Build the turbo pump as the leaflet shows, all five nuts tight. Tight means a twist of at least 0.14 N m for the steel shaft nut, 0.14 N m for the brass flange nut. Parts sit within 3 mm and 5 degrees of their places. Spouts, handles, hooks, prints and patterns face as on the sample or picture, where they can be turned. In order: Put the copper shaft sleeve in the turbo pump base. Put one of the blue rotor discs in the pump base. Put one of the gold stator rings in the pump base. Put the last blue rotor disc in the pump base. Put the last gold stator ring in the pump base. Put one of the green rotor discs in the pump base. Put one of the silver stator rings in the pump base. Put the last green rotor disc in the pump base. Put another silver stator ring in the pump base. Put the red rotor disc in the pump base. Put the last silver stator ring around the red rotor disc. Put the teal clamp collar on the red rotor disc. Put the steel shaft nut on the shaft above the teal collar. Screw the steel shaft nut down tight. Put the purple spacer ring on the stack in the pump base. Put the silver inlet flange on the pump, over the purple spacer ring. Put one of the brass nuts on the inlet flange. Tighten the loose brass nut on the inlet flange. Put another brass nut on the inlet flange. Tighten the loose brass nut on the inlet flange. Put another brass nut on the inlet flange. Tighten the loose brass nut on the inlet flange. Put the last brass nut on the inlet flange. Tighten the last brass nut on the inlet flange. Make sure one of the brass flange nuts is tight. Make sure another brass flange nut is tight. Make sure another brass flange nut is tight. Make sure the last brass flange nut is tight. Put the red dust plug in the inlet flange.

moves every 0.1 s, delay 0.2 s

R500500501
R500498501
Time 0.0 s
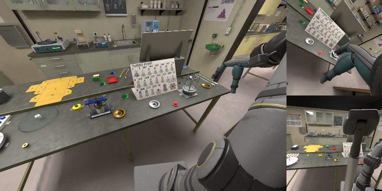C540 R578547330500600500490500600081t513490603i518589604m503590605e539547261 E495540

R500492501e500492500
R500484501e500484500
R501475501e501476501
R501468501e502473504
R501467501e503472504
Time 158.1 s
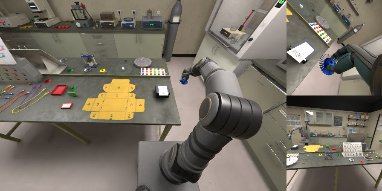C550 R572607380500600506500494600017t513523604i518554605m504551605e549546280 E500550

B502461548
B502456554
B502452560
B503447565
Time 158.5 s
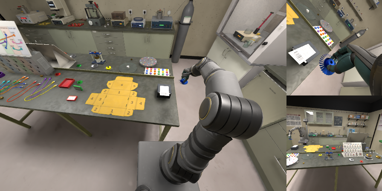C550 R572607381500600506500494600017t513523604i518554605m504551605e549546280 E500550

B504443570
B505439574
B505436579
B505433583
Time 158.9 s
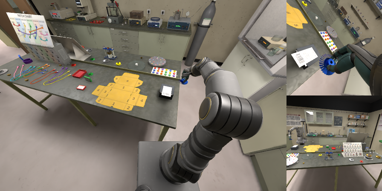C550 R572607381500600506500494600017t513523604i518554605m504551605e549546280 E500550

B505431585
B506429587
B507428590
B507427591
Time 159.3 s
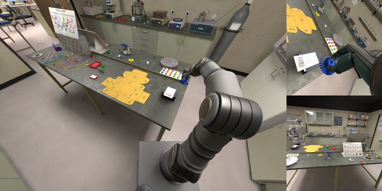C550 R572607381500600506500494600017t513523604i518554605m504551605e549546280 E500550

B507426592
B506425592
B506426592
B506427590
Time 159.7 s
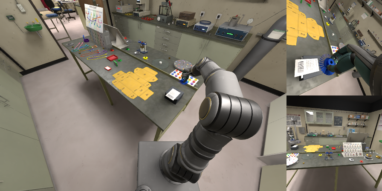C550 R572607381500600506500494600017t513523604i518554605m504551605e549546280 E500550

B506429588
B506430586
B506432584
B505435580
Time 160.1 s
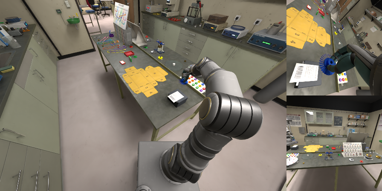C550 R572607381500600506500494600017t513523604i518554605m504551605e548546280 E500550

B505438576
B504442572
B504445568
B503450562
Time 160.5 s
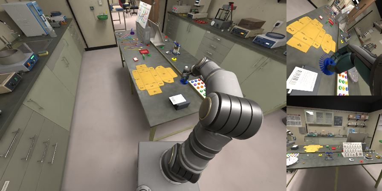C550 R572607381500600506500494600017t513523604i518554605m504551605e548546280 E500550

B503454556
B502459550
B501464544
B501470538
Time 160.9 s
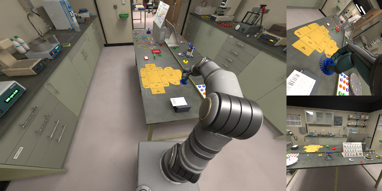C550 R572607381500600506500494600017t513523604i518554605m504551605e548546280 E500550

B501476531
B501481523
B500487516
B500493509
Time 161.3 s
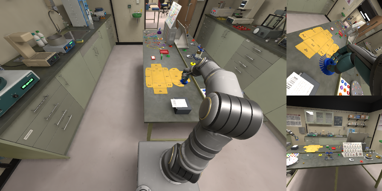C550 R572607381500600506500494600017t513523604i518554605m504551605e548546280 E500550

B500496503
B500494500
B500488499
B500481500
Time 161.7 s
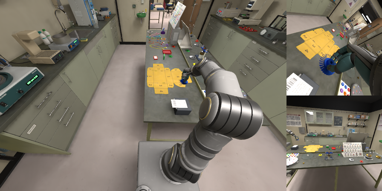C550 R572607381500600506500494600017t513523604i518554605m504551605e548546280 E500550

B500474500
B500467500
B500460500
B500454500
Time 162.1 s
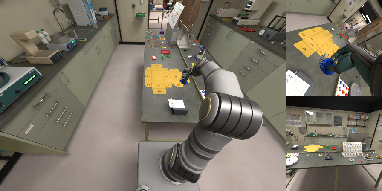C550 R572607380500600506500494600017t513523604i518554605m504551605e549546280 E500550

B500449500
B500444500
B500440500
B500435500
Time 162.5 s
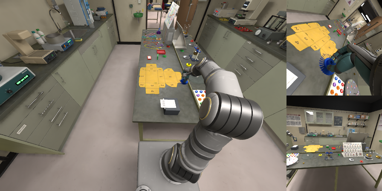C550 R572607380500600506500494600017t513523604i518554605m504551605e549546280 E500550

B500431500
B500428500
B500425499
B500423499
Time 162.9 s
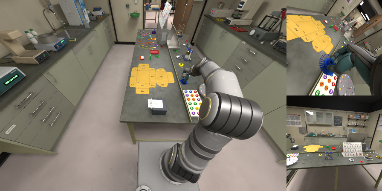C550 R572607380500600506500494600017t513523604i518554605m504551605e549546280 E500550

B500421500
B500421500
B500421500
B500421500
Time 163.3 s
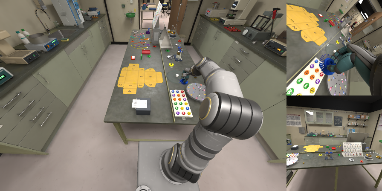C550 R572607380500600506500494600017t513523604i518554605m504551605e548546280 E500550

B500422500
B500423500
B500426500
B500428500
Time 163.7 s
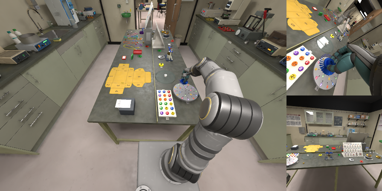C550 R572607380500600506500494600017t513523604i518554605m504551605e548546280 E500550

B500432500
B500436500
B500440500
B500445500
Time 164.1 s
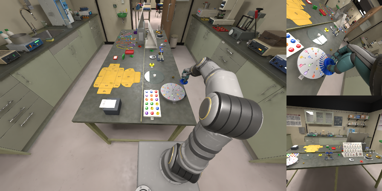C550 R572607380500600506500494600017t513523604i518554605m504551605e548546280 E500550

B500450500
B500456499
B500462499
B500469500
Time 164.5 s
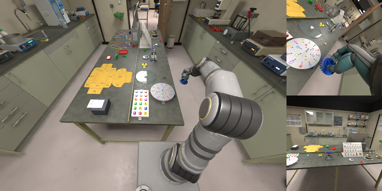C550 R572607380500600506500494600017t513523604i518554605m504551605e548546280 E500550

B500475500
B500482500
B500489500
B500495501
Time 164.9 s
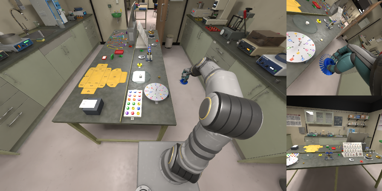C550 R572607380500600506500494600017t513523604i518554605m504551605e548546280 E500550

B500496504
B500492510
B500486518
B500480525
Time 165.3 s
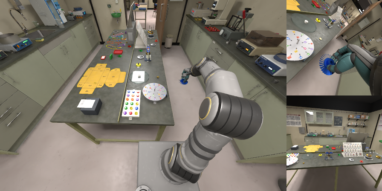C550 R572607380500600506500494600017t513523604i518554605m504551605e549546280 E500550

B501475532
B501469539
B502464546
B502459553
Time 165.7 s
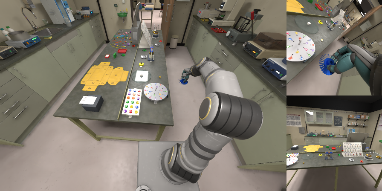C550 R572607380500600506500494600017t513523604i518554605m504551605e549546280 E500550

B502454559
B502450564
B503446569
B504442574
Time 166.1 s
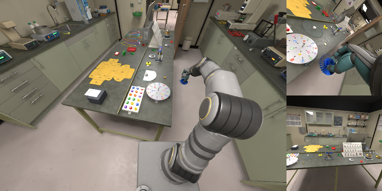C550 R572607380500600506500494600017t513523604i518554605m504551605e549546280 E500550

B505439578
B505436581
B505434585
B505432588
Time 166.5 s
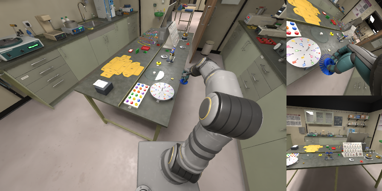C550 R572607381500600506500494600017t513523604i518554605m504551605e549546280 E500550

B506430589
B506429590
B506428591
B506429592
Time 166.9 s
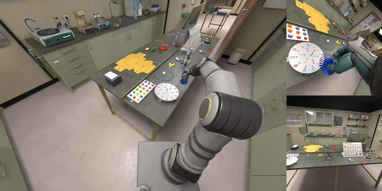C550 R572607381500600506500494600017t513523604i518554605m504551605e549546280 E500550

B506429591
B506430590
B506431588
B505433586
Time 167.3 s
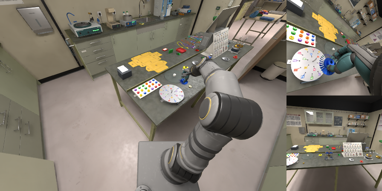C550 R572607381500600506500494600017t513523604i518554605m504551605e548546280 E500550

B505435583
B504438580
B504441576
B504444571
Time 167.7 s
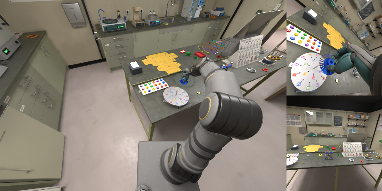C550 R572607381500600506500494600017t513523604i518554605m504551605e548546280 E500550

B503448566
B503453561
B502457555
B502462549
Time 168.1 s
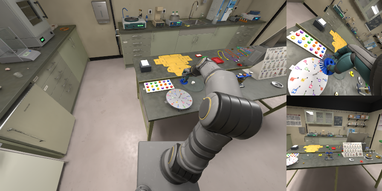C550 R572607381500600506500494600017t513523604i518554605m504551605e548546280 E500550

B501467542
B501473535
B501478528
B500484521
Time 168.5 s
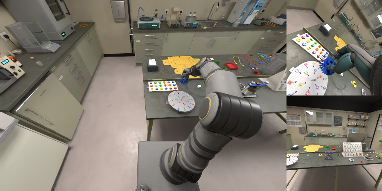C550 R572607381500600506500494600017t513523604i518554605m504551605e548546280 E500550

B500489514
hold
hold
hold
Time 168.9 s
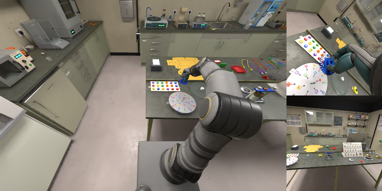C550 R572607380500600506500494600017t513523604i518554605m504551605e548546280 E500550

hold
hold
hold
B500497500
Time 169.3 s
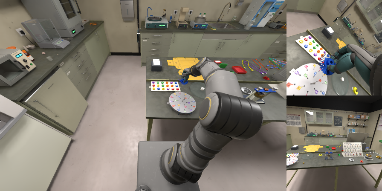C550 R572607380500600506500494600017t513523604i518554605m504551605e548546280 E500550

B500492500
B500485500
B499478500
B499472500
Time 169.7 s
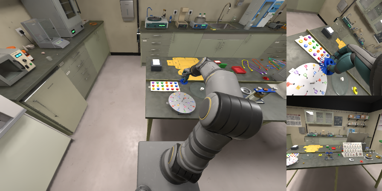C550 R572607380500600506500494600017t513523604i518554605m504551605e548546280 E500550

B499466500
B499460500
B499454499
B499448499
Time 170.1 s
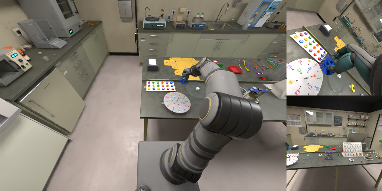C550 R572607380500600506500494600017t513523604i518554605m504551605e547546280 E500550

B499443500
B498439500
B498435500
B498431499
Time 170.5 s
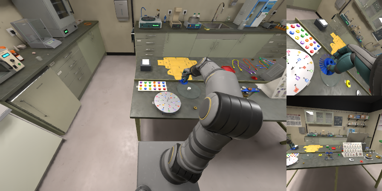C550 R572607380500600506500494600017t513523604i518554605m504551605e546546280 E500550

B498428499
B498426499
B498423500
B498421500
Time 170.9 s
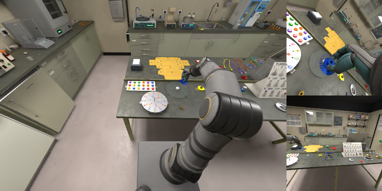C550 R572607380500600506500494600017t513523604i518554605m504551605e545546280 E500550

B498420500
B498421499
B498421499
B498421499
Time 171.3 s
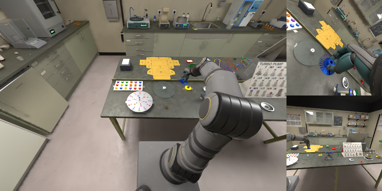C550 R572607380500600506500494600017t513523604i518554605m504551605e544546280 E500550

B498422500
B499424500
B499427500
B498430499
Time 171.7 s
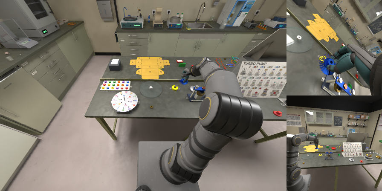C550 R572607380500600506500494600017t513523604i518554605m504551605e544546280 E500550

B498434499
B498437500
B499442500
B499446500
